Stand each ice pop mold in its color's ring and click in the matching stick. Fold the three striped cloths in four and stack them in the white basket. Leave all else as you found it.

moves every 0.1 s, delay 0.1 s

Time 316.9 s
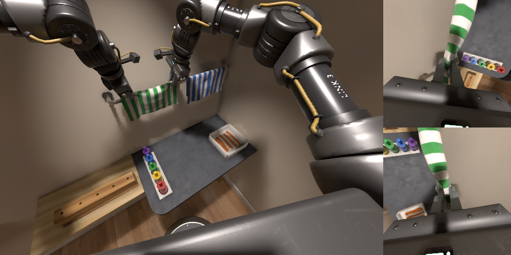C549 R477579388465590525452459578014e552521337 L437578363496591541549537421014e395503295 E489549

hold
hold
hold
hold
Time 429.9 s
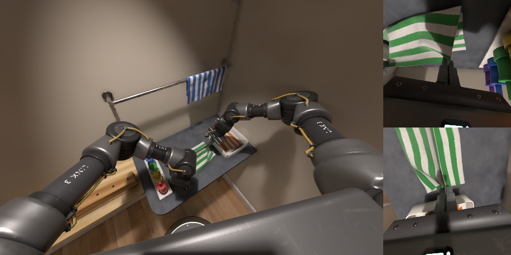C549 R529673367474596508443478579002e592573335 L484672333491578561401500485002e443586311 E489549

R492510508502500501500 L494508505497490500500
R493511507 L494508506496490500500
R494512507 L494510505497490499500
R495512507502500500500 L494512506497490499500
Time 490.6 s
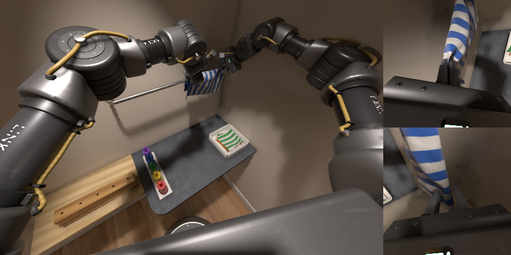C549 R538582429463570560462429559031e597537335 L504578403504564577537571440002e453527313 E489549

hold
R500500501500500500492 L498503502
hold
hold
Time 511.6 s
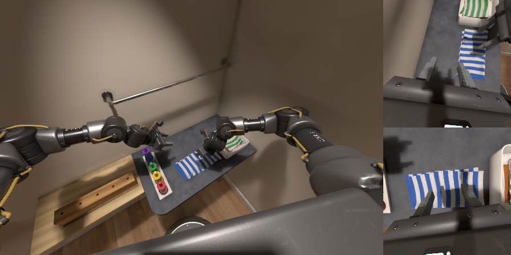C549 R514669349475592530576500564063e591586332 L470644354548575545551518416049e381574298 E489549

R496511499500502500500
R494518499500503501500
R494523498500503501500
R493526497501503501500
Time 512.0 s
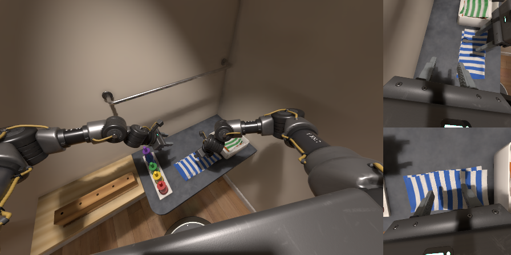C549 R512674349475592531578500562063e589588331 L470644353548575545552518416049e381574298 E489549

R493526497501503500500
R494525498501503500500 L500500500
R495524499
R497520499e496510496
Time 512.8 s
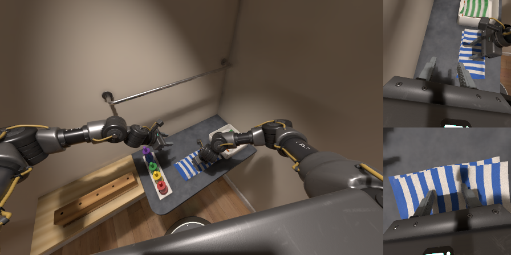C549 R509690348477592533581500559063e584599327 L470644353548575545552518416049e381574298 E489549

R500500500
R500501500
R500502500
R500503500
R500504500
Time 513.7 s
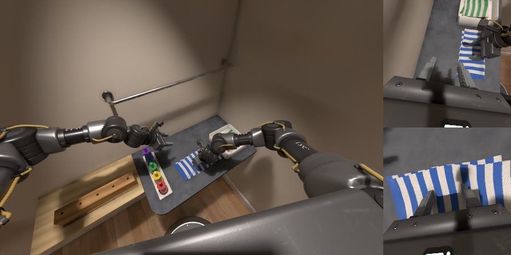C549 R509692348476591533581500559063e584599327 L470644353548575545552518416049e381574298 E489549

hold
R500503499
hold
hold
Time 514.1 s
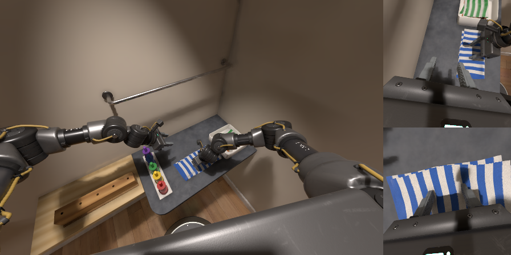C549 R509692348476591533581500559063e584600327 L470644354548575545552518416049e381574298 E489549

hold
R500503500500500500496
hold
hold
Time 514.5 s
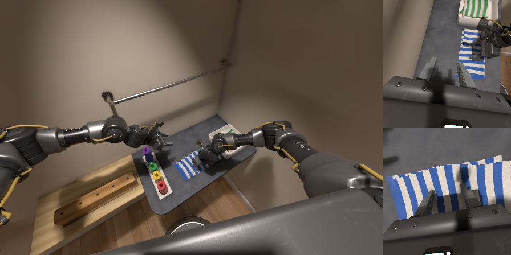C549 R509692348476591533581500559059e584600327 L470644354548575545552518416049e381574298 E489549

R500503500500500500497
hold
R501503499
hold
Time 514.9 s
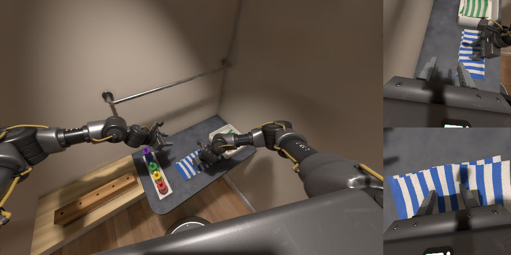C549 R509692348476591533581500559057e584600327 L470644354548575545552518416049e381574298 E489549

R501503500499500499497
hold
hold
R501503499500500500500
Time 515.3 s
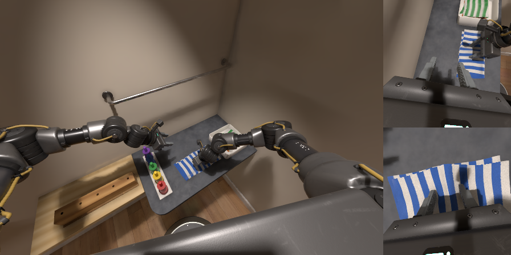C549 R509692348476591533581500559054e584600327 L470644354548575545552518416049e381574298 E489549

R501503499500500500494
hold
hold
R501503500500500500495
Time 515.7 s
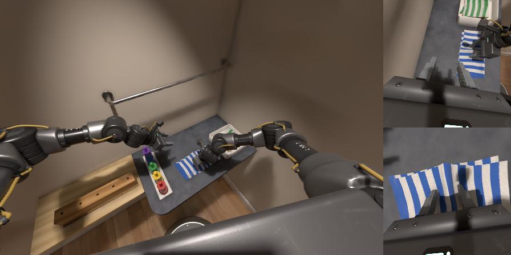C549 R509692348476591533581500559048e584600327 L470644354548575545552518416049e381574298 E489549

hold
hold
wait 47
R501503500499500499494
hold
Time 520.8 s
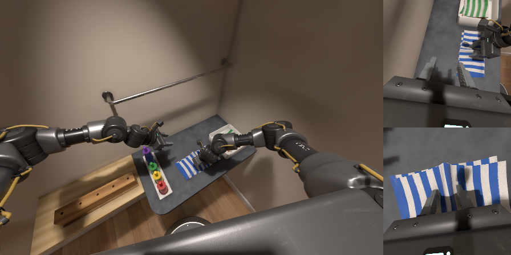C549 R509692348476591533581500559043e584600327 L470644354548575545552518416049e381574298 E489549

hold
R500503500500500500500
R500503500500500500495
hold
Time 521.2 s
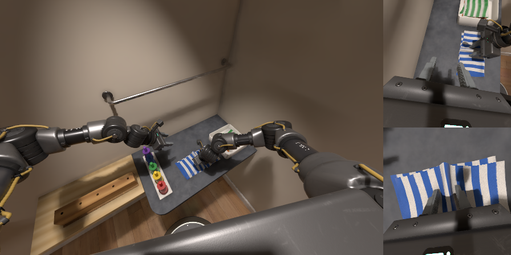C549 R509692348476591533581500559037e584600327 L470644354548575545552518416049e381574298 E489549

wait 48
R501503499500500500494
hold
hold
hold
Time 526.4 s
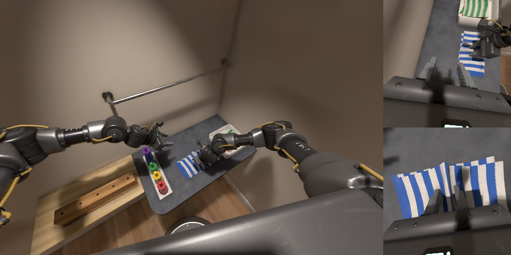C549 R509692348476591533581500559030e584600327 L470644354548575545552518416049e381574298 E489549

R501504500499500500495
hold
R501503500500500499497
hold
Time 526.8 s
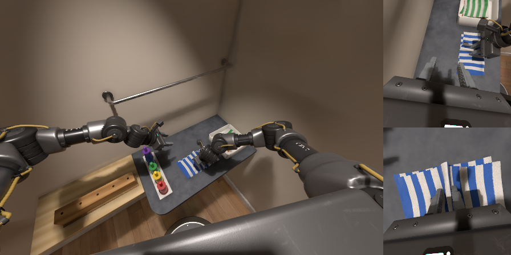C549 R509692348475591533581501559022e584600327 L470644354548575545552518416049e381574299 E489549

R501504499500500500497
hold
hold
R501504500499500499494
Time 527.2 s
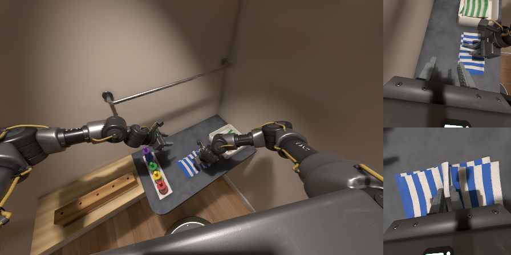C549 R509692348476591533581500559016e585600327 L470644354548575545552518416049e381574298 E489549

hold
hold
hold
R501504499500500500497
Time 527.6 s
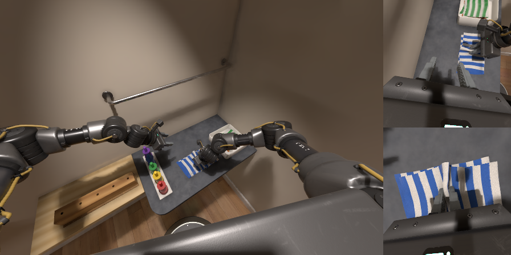C549 R509692348476591533581500559011e584600327 L470644354548575545552518416049e381574298 E489549

R501504499500500500497
hold
hold
R500504499499500500495
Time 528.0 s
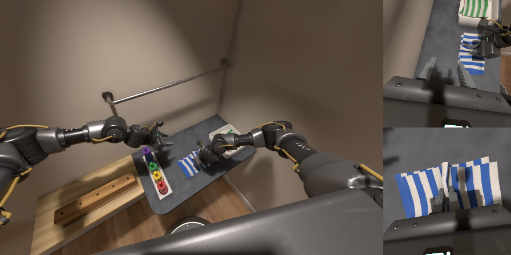C549 R509692348476591533581500559010e584600327 L470644354548575545552518416049e381574298 E489549

R500504499499500500495
hold
hold
hold
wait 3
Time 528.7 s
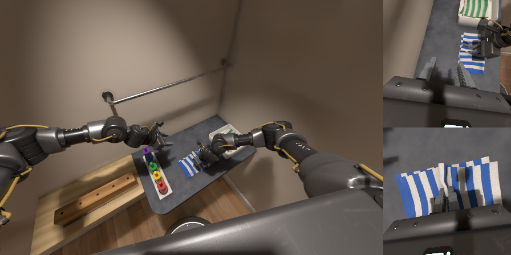C549 R509692348476591533581500559008e584600327 L470644354548575545552518416049e381574298 E489549

R500501500
R500497500
R500492501500500499500
R499488502
R499486501
R499486502
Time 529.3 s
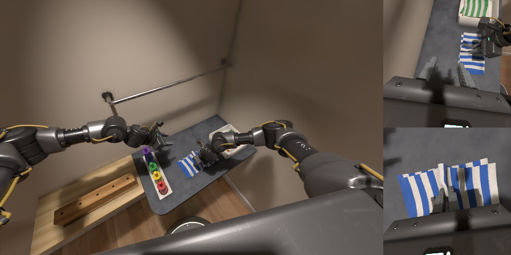C549 R509689348476591533581500559008e584599327 L470644353548575545552518416049e381574298 E489549

R499485502
R500486502
R500489501e498491505
R499492501
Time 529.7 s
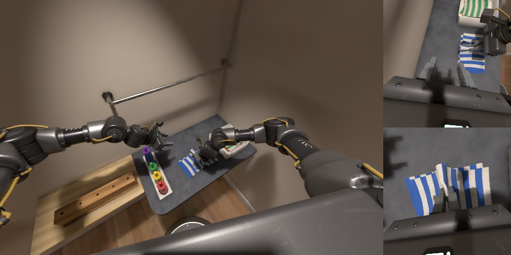C549 R509683349476591533581500559008e585596329 L470644353548575545552518416049e381574298 E489549

hold
hold
hold
hold
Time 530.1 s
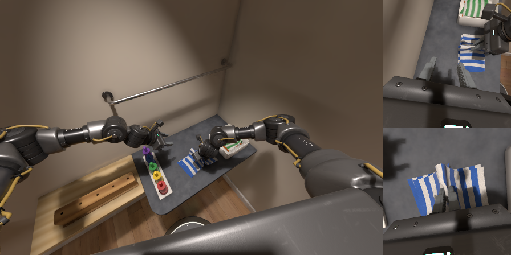C549 R508681349477591533581500559008e584594330 L470644353548575545552518416049e381574298 E489549

R500497500
R499494501
R499490502
R499489502
R499490502
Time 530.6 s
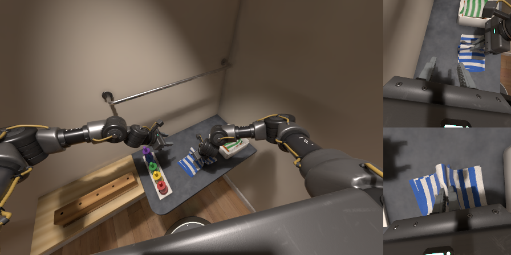C549 R508679350476591533581500559008e584593330 L470644353548575545552518416049e381574298 E489549

R499493501499501500500
hold
R499499500500500500500
R500500500
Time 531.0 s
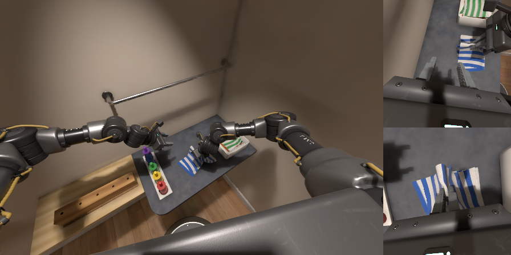C549 R508676350477592533582500558008e584592331 L470644353548575545552518416049e381574298 E489549

hold
hold
hold
R500503499
R500506498
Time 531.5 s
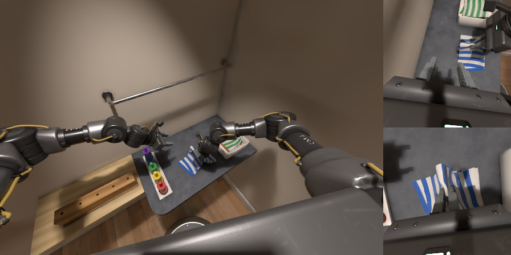C549 R508676350477592533581500558008e584592331 L470644353548575545552518416049e381574298 E489549

R501509497
R501511497
R501512497
R501512497
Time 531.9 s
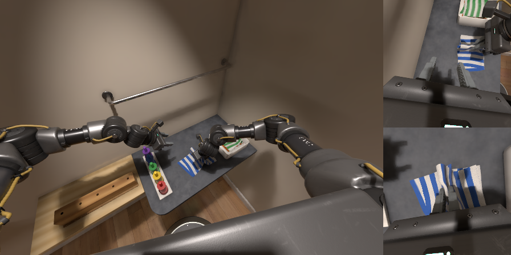C549 R508680349477592533581500558008e584594330 L470644353548575545552518416049e381574298 E489549

R501510498
R500507498
R500503499500500501500
hold
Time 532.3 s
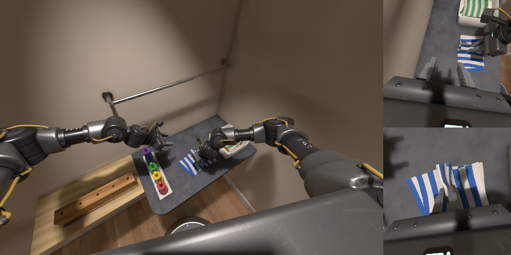C549 R508684349477592533581500558008e584596329 L470644353548575545552518416049e381574298 E489549

hold
hold
R500500500500500500514
R500500500500500500510
hold
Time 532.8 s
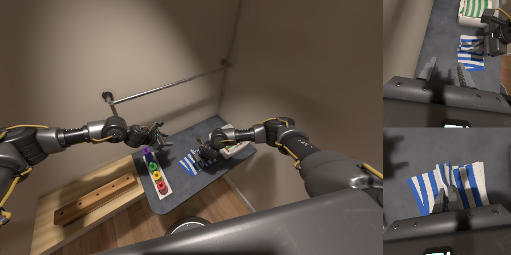C549 R508684349476591533581501558008e585596328 L470644353548575545552518416049e381574298 E489549

hold
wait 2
R500500500500500500508
hold
hold
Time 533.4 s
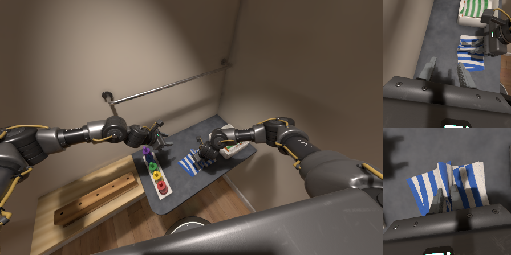C549 R508684349476591533581501558018e585596328 L470644353548575545552518416049e381574298 E489549

hold
R500502500
R501505500
R501508499
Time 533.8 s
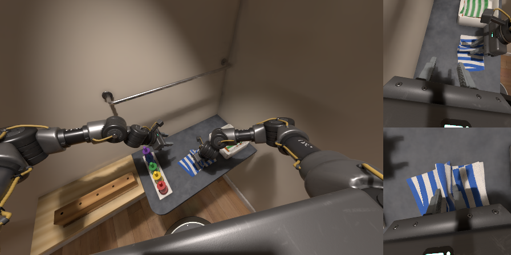C549 R508684349476591533581501558026e585597328 L470644353548575545552518416049e381574298 E489549

R502511499501500499500
R502512500501500499505
R502510500e498502499
R501506500
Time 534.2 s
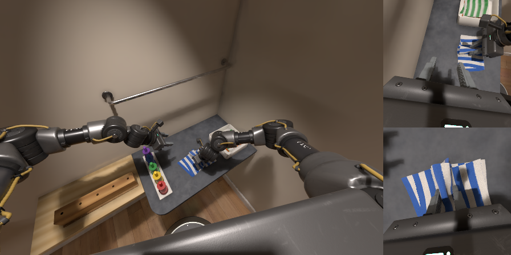C549 R509688348477591533581499558026e584599327 L470644353548575545552518416049e381574298 E489549

R500502500500500500497
hold
hold
hold
